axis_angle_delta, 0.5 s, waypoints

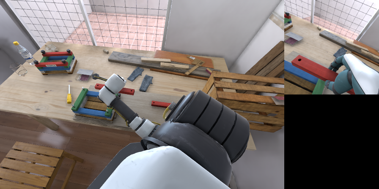R 480 -328 186, 27 15 -95, 48 -88 0, 26, tips 15 27 124, 23 68 125, 6 68 125, -10 42 56, -22 41 51. Base. Head -51 54. Camera 38 -60 793, 37 -45 -81, -77 -64 0

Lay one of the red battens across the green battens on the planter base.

position: 10.6 5.0 -0.4; rotation: 0.04 -0.53 0.85 0.9; gripper: 1.1; thumb: 0.5 3.7 -1.7; index: -0.1 -1.9 -0.6; middle: 0.0 -1.9 -0.8; ring: 0.0 0.0 0.0; little: 0.0 0.0 0.0
base: 0.0 0.0 0.0
